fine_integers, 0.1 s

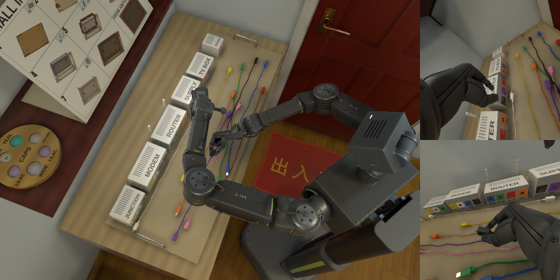R 480 210 101, -34 73 -59, 94 29 -18, 4, tips 12 27 105, 13 49 106, 5 37 55, -8 36 48, -18 35 44. L 647 143 206, 15 -9 -98, -83 52 -17, 4, tips 13 -27 104, 13 -51 106, 5 -37 63, -8 -34 55, -18 -33 50. Base. Camera 77 568 1397, 32 -26 -91, -59 -81 3
48043,21044,10057,-14180,-17525,-5017,355,1229,2720,10479,1332,4950,10626,542,3720,5493,-819,3562,4843,-1792,3463,4405,64731,14334,20614,-14754,26692,-2347,380,1263,-2743,10413,1296,-5109,10553,525,-3657,6267,-843,-3394,5523,-1798,-3303,5007,0,0,0

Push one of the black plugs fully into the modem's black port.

48034,21032,10044,-14173,-17533,-5017,0,1331,3550,10280,1432,3950,10326,540,3725,5536,-821,3560,4927,-1750,3464,4481,64735,14349,20605,-14751,26690,-2349,397,1271,-2767,10459,1343,-5083,10550,523,-3648,6267,-851,-3423,5456,-1812,-3339,4942,2,-13,1
